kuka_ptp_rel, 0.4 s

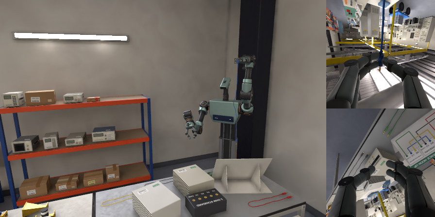R joints 40 -2 100 22 -111 -78, 626 -137 315, 42 39 -82, -13 92 37, 24, tips 0 -21 145, 12 20 146, -12 20 146. L joints 121 5 66 14 -103 -91, 551 233 997, 98 -18 -9, 18 98 0, 5, tips 0 11 144, 12 -11 146, -12 -11 146. Torso joints 823. Base. Camera 2212 625 939, -81 -55 -19, -56 83 -2

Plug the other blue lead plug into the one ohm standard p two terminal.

R: PTP_REL {A1 -0.14, A2 -0.02, A3 0.47, A4 0.02, A5 -0.23, A6 0.09}
R: GRIP(24.2)
L: PTP_REL {A1 0.12, A2 0.01, A3 0.27, A4 0.02, A5 -0.30, A6 0.07}
L: GRIP(0.0)
SET_base({forward 100.8, left -72.6, turn_left 9.50})
